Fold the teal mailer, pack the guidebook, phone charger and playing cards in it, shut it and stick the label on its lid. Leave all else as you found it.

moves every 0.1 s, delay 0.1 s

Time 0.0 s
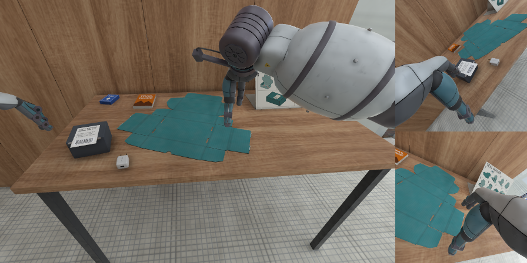C537 R528573374500600500532500595119t521486652i530630654m506630655e613546287 L382575340500600499469500405119t521513652i530370654m506370654e335594240 E518535

hold
R500498500 L500498500
R500493500e501489498 L500494500e501496501
R500487500e501479497 L500488500e501491502
R500480499e501471496 L500482499e501486502
R500477499e500470496 L500477499e500482503
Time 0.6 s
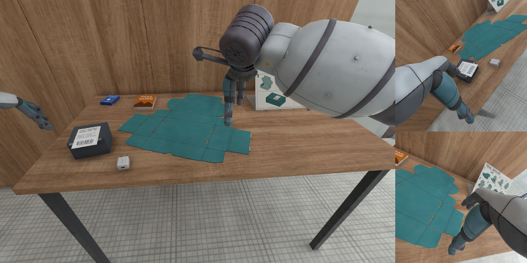C537 R528572375500600500532500595119t521486652i530630654m506630655e613544287 L383575341500600499469500405119t521513652i530370654m506370654e336595241 E518535

R500471500501500500500e499466496 L500472500501500500500e500478504
R500472500e499467496 L500472500e499476504
R500477500e499472496 L500477500e500479502
R500477500e499473497 L500478500e500479502
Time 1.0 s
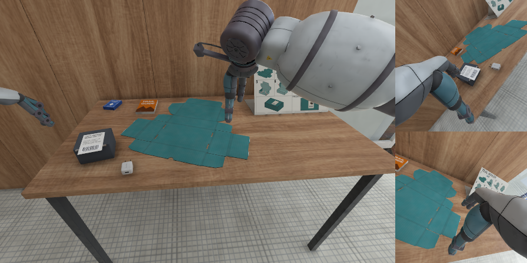C537 R529570376500600500533500595119t521486652i530630654m506630655e614539287 L383573342500600500469500405119t521513652i530370654m506370654e336594244 E518535

R500479500e499475497 L500479501e500480502
R500479500e499476497 L500479500e500481502
R500480500e499476497 L500479500e500481502
R500478500e498475497 L500478500e500481502
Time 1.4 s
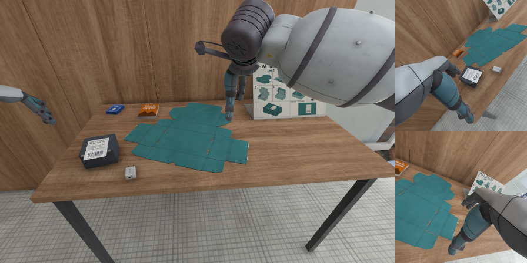C537 R530570378500600500533500595119t521486652i530630654m506630655e614538288 L384573344500600500469500405119t521513652i530370654m506370654e337596247 E518535

R500479500e499475497 L500479500e501481501
R500477500e498473496 L500477500e501479501
R500475500e498470496 L500476500e500478501
R499475500e498472496 L500476500e500478501
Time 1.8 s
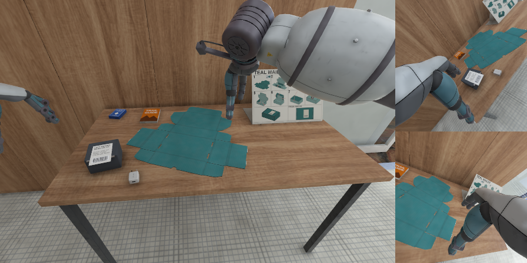C537 R530570381500600500533500595119t521486652i530630654m506630655e614537289 L385573347500600500469500405119t521513652i530370654m506370654e338597250 E518535

R500477500e498472496 L500477500e501479501
R500477500e498471495 L500476500e501478500
R500476500e498469494 L500475500e501477500
R500476500e497469494 L500476500e501477500
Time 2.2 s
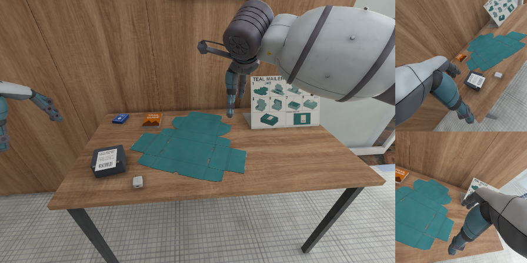C537 R531571383500600500533500595119t521486652i530630654m506630655e614536290 L386574349501600500469500405119t521513652i530370654m506370654e339598254 E518535

R500479500e497470493 L500478500e501478499
R500485500e497473493 L500484500e502481497
R500491500e497480494 L500490500e502487497
R500498500499500500500e498490497 L500496501499500500500e502494498
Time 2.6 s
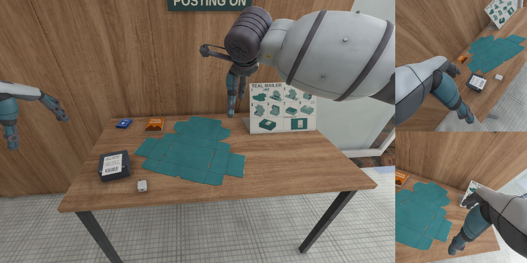C537 R533573387500600500533500595119t521486652i530630654m506630655e614534291 L387576353500600500469500405119t521513652i530370654m506370654e341599257 E518535

R500504500e500499499 L500501500
L500500501
R500499501
R500496500
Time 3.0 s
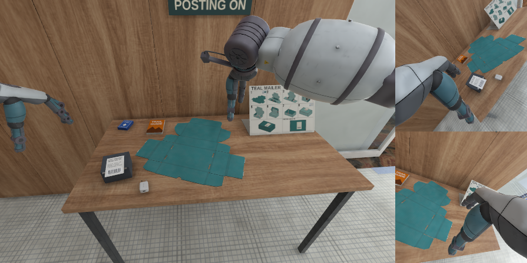C537 R533577389500600499533501595119t521486652i530630654m506630655e614536292 L387579355500600499469499405119t521513652i530370654m506370654e342602259 E518535

hold
E497502
E480515
E456534
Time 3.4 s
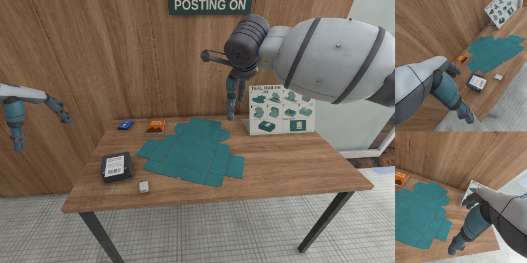C537 R533577389500600499532501595119t521486652i530630654m506630655e614536293 L387579355500600499469499405119t521513652i530370654m506370654e342602259 E518536

E437549
E438548
hold
hold
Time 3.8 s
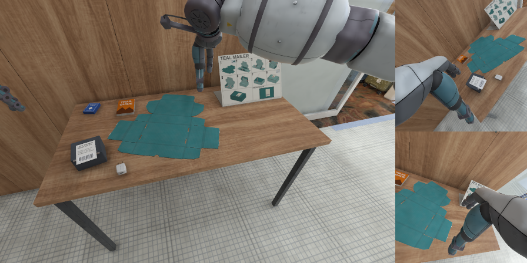C545 R500573394500600499513501599119t521486652i530630654m506630655e599532315 L364575332501600499488499401119t521513652i530370654m506370654e338598228 E507544

hold
hold
hold
hold
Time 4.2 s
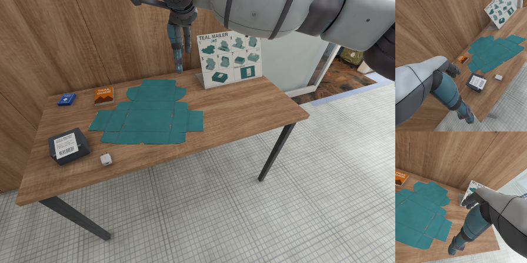C549 R488572394500600499506501600119t521486652i530630654m506630655e592531323 L356574322501600499496499400119t521513652i530370654m506370654e339597217 E502548

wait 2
B502503500
B505508501
B508514502
B510519503
B512523504
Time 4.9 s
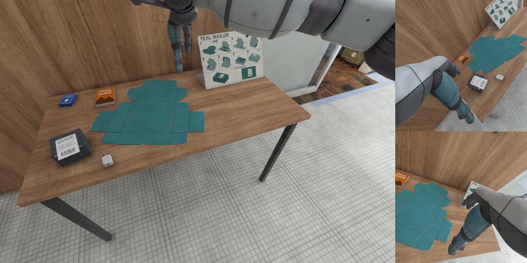C549 R488571394500600500506500600119t521486652i530630654m506630655e591531323 L356573322500600500496500400119t521513652i530370654m506370654e338597217 E502548

B514527504
B517530504
B519533504
B520536505
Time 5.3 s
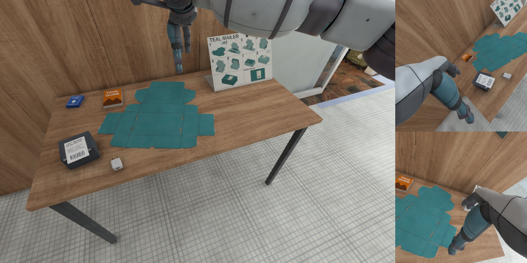C549 R488571394500600500506500600119t521486652i530630654m506630655e592531323 L356574322500600499496500400119t521513652i530370654m506370654e338597217 E502548

B521538506
B522540506
B522540506
B522540506
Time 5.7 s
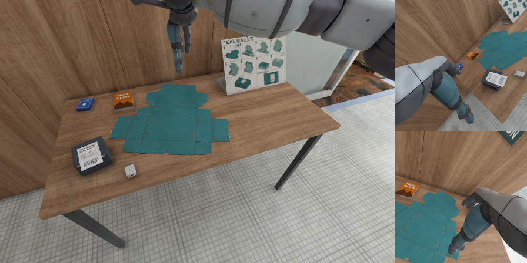C549 R488572394500600499506501600119t521486652i530630654m506630655e590531324 L356574322500600499496499400119t521513652i530370654m506370654e336597217 E502548

B522540506
B521539506
B520537505
B519534505
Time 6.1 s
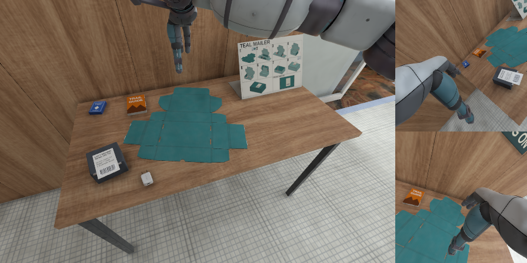C549 R488571394500600499506501600119t521486652i530630654m506630655e592531322 L356574322501600499496499400119t521513652i530370654m506370654e339597217 E502548

L501499499 B518531504
B516528504
B513524503
B511520503
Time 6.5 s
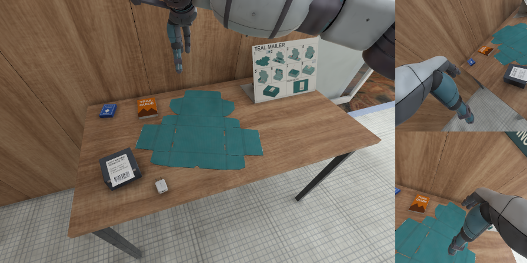C549 R488572394501600499506501600119t521486652i530630654m506630655e592531322 L356574322501600499496499400119t521513652i530370654m506370654e339597217 E502548

B508515502
B505510502
B503505501
hold
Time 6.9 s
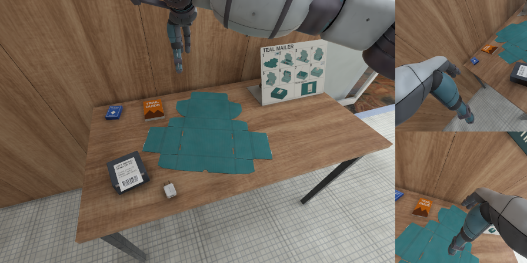C549 R488572394501600499506501600119t521486652i530630654m506630655e592530322 L357574322501600499496499400119t521513652i530370654m506370654e339597216 E502548

hold
hold
hold
hold
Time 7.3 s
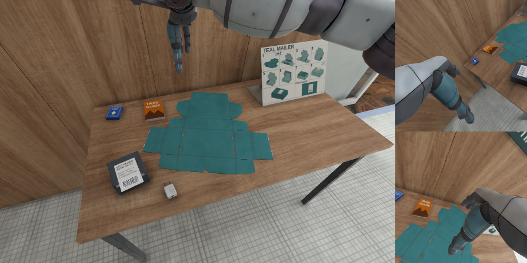C549 R488571394500600499506500600119t521486652i530630654m506630655e592531323 L356574322501600499496499400119t521513652i530370654m506370654e338597217 E502548

hold
R499501499500500501500
R497503498499500503500
R494505496497500505500
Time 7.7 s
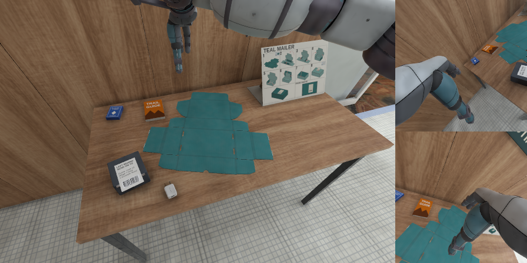C549 R488571394500600500506500600119t521486652i530630654m506630655e592531323 L356574322501600499496499400119t521513652i530370654m506370654e339597217 E502548

R490507493496501508500e502508500
R487508490495501511500e505509499
R484510487493501514500e507513498
R481510485492502516500e507517498
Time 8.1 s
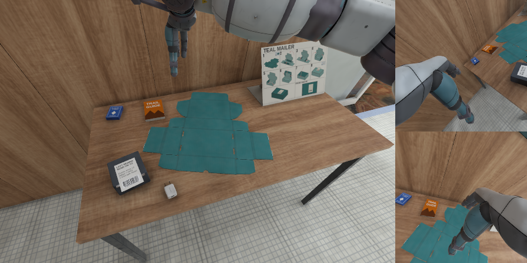C549 R483574391490599495506506600119t521486652i530630654m506630655e593534322 L356574322501600499496499400119t521513652i530370654m506370654e339597217 E502548

R479509483490503519500e508520498
R477508480488504522500e510523497
R475506477486504524500e510525496
R474501475484505526500e511526494
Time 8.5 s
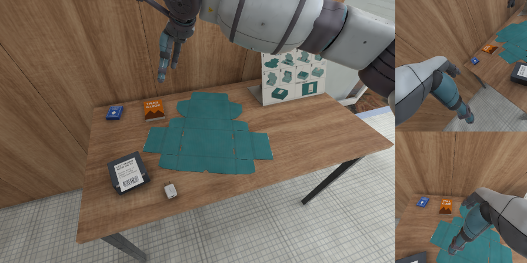C549 R474578384465592483507521598119t521486652i530630654m506630655e596541321 L356574322501600499496499400119t521513652i530370654m506370654e339597217 E502548

R475498474482507528500e513529493
R477493474479509529500e514532492
R479488474476509531500e514534490
R482481476474510532500e515535488
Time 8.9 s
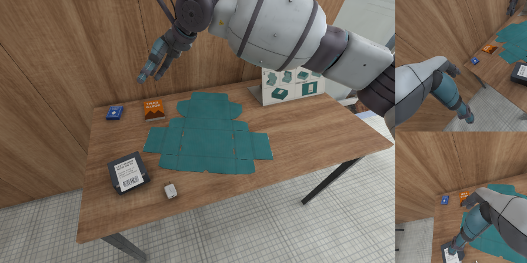C549 R462576373432567469504545589119t521486652i530630654m506630655e601552319 L356574322501600499496499400119t521513652i530370654m506370654e339597217 E502548

R487477479471511533500e516536486
R492472482468512533500e516538484
R499468487466512534500e517538481
R507465492464512534500e517539479
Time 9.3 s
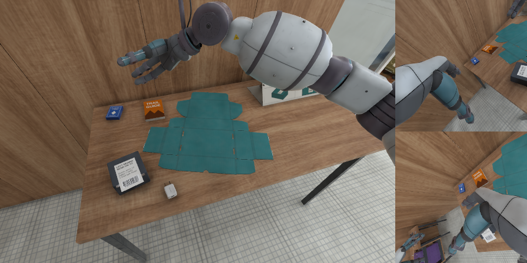C549 R454565364408517466489574567119t521486652i530630654m506630655e607566314 L356574322501600499496499400119t521513652i530370654m506370654e339597217 E502548

R515465498461512535500e518540477
R523463503459512535500e517539475
R531463508458511536500e517538473
R539464512458510537500e516538471
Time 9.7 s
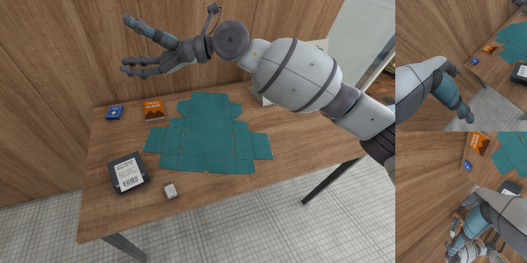C549 R459548364409459489458586528119t521486652i530630654m506630654e613580305 L356574322501600499495499400119t521513652i530370654m506370654e339597217 E502548

R546469516458510538500e515538469
R553475520458509538500e514537468
R560484523458509538500
R564496524458509537500
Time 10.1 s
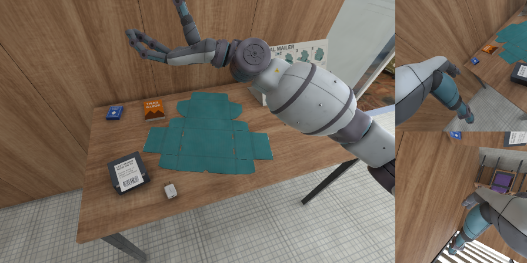C549 R475535370437428529424565496119t521486652i530630654m506630654e620593294 L356574322501600500496500400119t521513652i530370654m506370654e339597217 E502548

R566507524458509536500
R566519522458508536500
R565530518458508535500e510530462
R562540513459509534500e509527462
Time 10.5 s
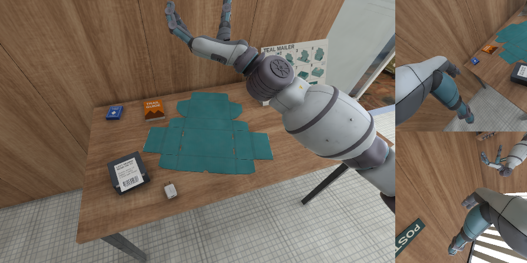C549 R502534382479438576402513484119t521486652i530630654m506630654e626604280 L356574322501600500496500400119t521513652i530370654m506370654e339597217 E502548

R558547507460509532500e510523462
R552553500461509530500e509520463
R547558493462509528500
R542560486463510527500
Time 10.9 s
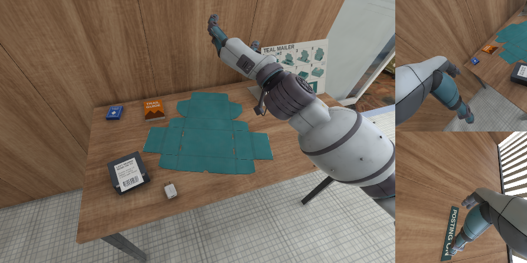C549 R530556386510494599409458506119t521486652i530630654m506630654e631612265 L356574322501600500496500400119t521513652i530370654m506370654e339597217 E502548

R536560480464510525500
R531558474465510523500
R526556469467510520500e509507470
R522553464468510518500e507506471
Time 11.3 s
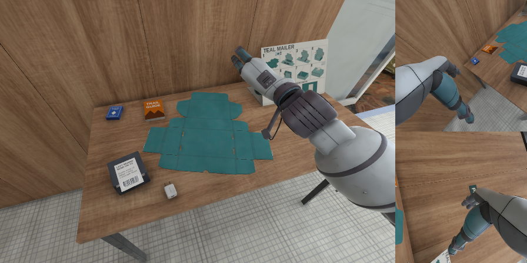C549 R546582378515546588431441542119t521486652i530630654m506630654e636616251 L356574322501600500496500400119t521513652i530370654m506370654e339597217 E502548

R518549461470509516500e507504473
R515544459472509514500e508501476
R513541458473509512500e507501478
R510534459475508510500e506500481
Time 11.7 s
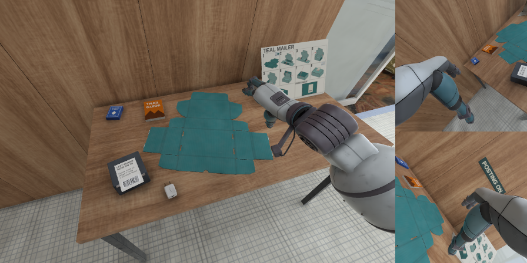C549 R552601364510576564450449569119t521486652i530630654m506630654e639618239 L356574322501600500496500400119t521513652i530370654m506370654e339597217 E502548

R509529460478507508500e505499482
R507525462480506506500
R506522465482506505500
R505517469484505504500
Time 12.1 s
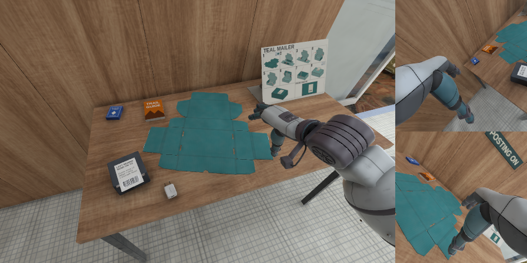C549 R556615346503593536464468588119t521486652i530630654m506630654e642617231 L356574322501600499496499400119t521513652i530370654m506370654e339597217 E502548

R504514473486504503500e502499491
R503510478489504502500e501500493
R502508482491503502500e501500495
R502505487494502501500e502499497
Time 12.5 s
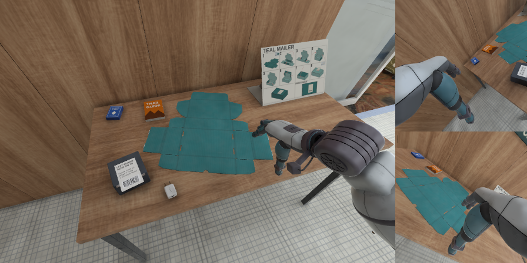C549 R558623332499599514473486595119t521486652i530630654m506630654e643617226 L356574322501600499496499400119t521513652i530370654m506370654e339597217 E502548

R501503493496501501500
hold
R500501500
hold
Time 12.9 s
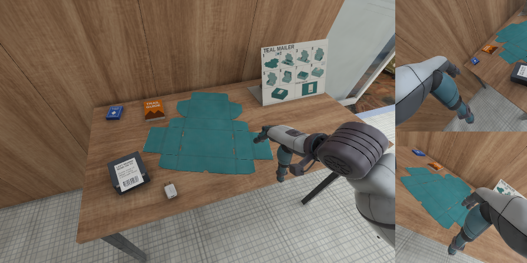C549 R558624328497600508475491596119t521486652i530630654m506630654e643617225 L356574322501600499496499400119t521513652i530370654m506370654e339597217 E502548

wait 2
Lm500501500
Li497500500m500518500
Li494500500m500549485
Li493500499m502567457
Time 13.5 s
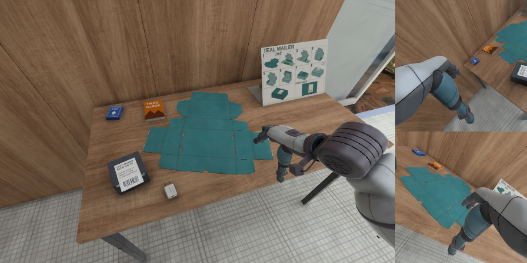C549 R558624328497600508475491596119t521486652i530630654m506630654e643616225 L356574322501600499496499400117t521514652i528371654m506381655e339597217 E502548

Li494500499m503554443
Lm503526455
Li499500500m501507479
Lm500501493
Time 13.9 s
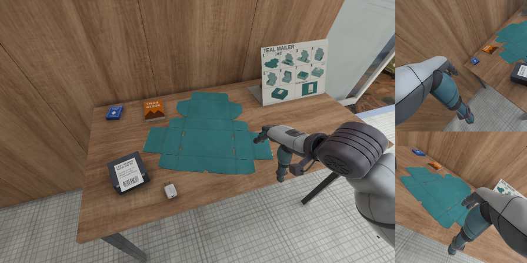C549 R558624328497600508475491596119t521486652i530630654m506630654e643616225 L356574322501600499496499400085t521514652i521371653m509445596e339597217 E502548

hold
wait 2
Ri498500500m500484500
Ri495500500m500453488
Ri493500499m502432461
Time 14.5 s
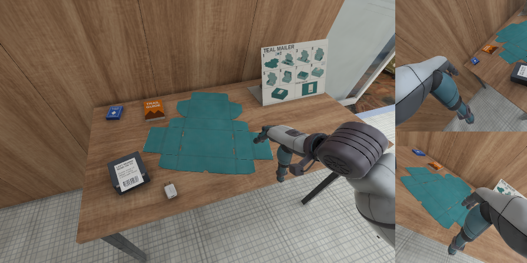C549 R558624328497600508475491596119t521486652i530630654m506627655e643616225 L356574322501600499496499400085t521514652i522371653m508445593e339597217 E502548

Ri494500499m503444442
Rm503472453
Rm501493476
Rm500499493
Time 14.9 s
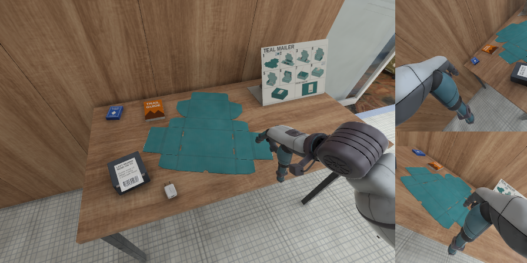C549 R558624328497600508475491596086t521486652i522629653m508556600e643616225 L356574322501600499496499400085t521514652i522371653m508445593e339597217 E502548

hold
hold
hold
R497502501500501500500t500501500i500495501 L520508510500506500500t500499500i500506501
R493505502500502500500t500504501i500489502 L539517519500513500500t500496501i500510502
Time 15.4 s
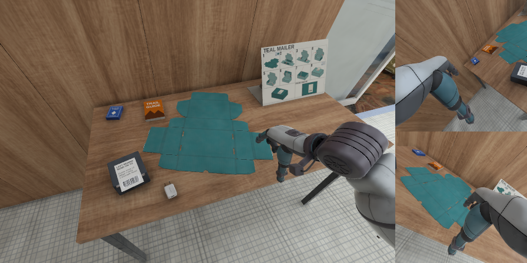C549 R558624328497600508475491596086t521486652i522629653m508555593e643616225 L356574322501600499496499400085t521514652i522371653m508445593e339597217 E502548

R491507503500502500500t500507502i500486502 L550523525500517500500t500493501i500510501
R491507504501502500500t500509501i500487501 L551522526500517500500t500491501i500508501
R490508503501503500500t500511500i500489500 L551521526501517500500t500490500i500506500
R489508503500503500500t500511500i500489500 L551521525501517499500t500494500i500504500
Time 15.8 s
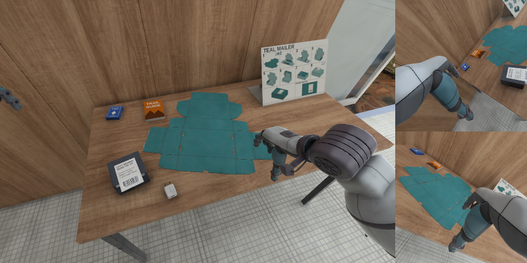C549 R555627329498600509477491597072t522493654i522615655m508555593e640620227 L374581330500600498476498403072t522507653i522382654m508445593e337593221 E502548

R488509503500503500500t500510500i500489494 L550522524501517499500t500495500
R489508504500503500500t500510500i501489488 L549521525501516499500t500496500i500503500
R489509503500503500500t500509499i502490484 L544519522501515499500t500491501i500508501m500500497
R491507503501503500500t500510493i501497492 L539516520501513498500t500498500i499500500m500501500e496481523
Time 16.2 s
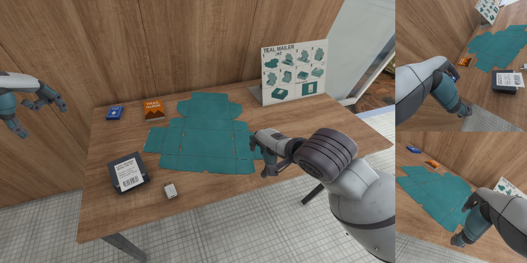C549 R551630330498600509481491598053t522504654i522601651m508555593e635625230 L391589339499600498457498410063t522500653i522387655m508445593e334584229 E502548

R491507502501503500500t501511486i501497492 L536515518501512498500i500498500m500500501e500488525
R492506502t502511482 L535514518501511499500
R491506503500502500500t501510495i501494496m500500499 L535514518501512499500
R491508503500502500500t499497504i500500499 L537516519501512499500i500499500
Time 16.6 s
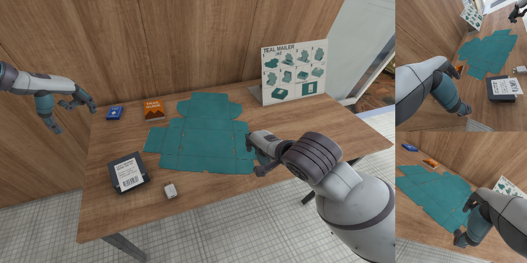C549 R547633332499600510485490598033t523521641i524593636m508555593e630629232 L409596347499600499440498420060t522497653i522388655m508446593e334579240 E502548

R490509504500503500500t500499498i500501500 L542518522501514499500
R488509504500503501500t501499494 L547520524501516499500
R487509504501504501500t501502493 L551521525501517500500
R488509504501504500500t500501496 L551521525501516500500
